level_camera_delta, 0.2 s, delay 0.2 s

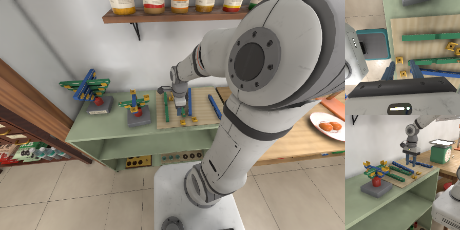R 31 486 422, 0 100 1, -14 -1 99, 42. Base. Camera 610, 0 78 62, 100 0 0

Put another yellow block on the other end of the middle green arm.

R531554490500501500500 B500500500
